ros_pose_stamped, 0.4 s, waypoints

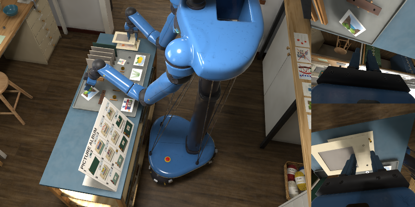R 396 -509 78, 0 0 -100, -100 8 0, 43. L 610 8 157, 47 3 -88, -7 100 0, 22. Base. Camera 134 967 1510, 3 -54 -84, -100 -7 1
right_pose: {position: {x: 0.3956, y: -0.5088, z: 0.0779}, orientation: {x: -0.678, y: 0.735, z: -0.001, w: 0.003}}
right_gripper: {position: 0.0431}
left_pose: {position: {x: 0.6104, y: 0.0077, z: 0.1567}, orientation: {x: -0.034, y: 0.969, z: 0.007, w: 0.243}}
left_gripper: {position: 0.0221}
base: {forward: 0.0000, left: 0.0000, turn_left: 0.000}

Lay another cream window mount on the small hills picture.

right_pose: {position: {x: 0.3822, y: -0.5088, z: 0.0735}, orientation: {x: -0.678, y: 0.735, z: -0.001, w: 0.003}}
right_gripper: {position: 0.0384}
base: {forward: 0.0001, left: 0.0001, turn_left: 0.000}
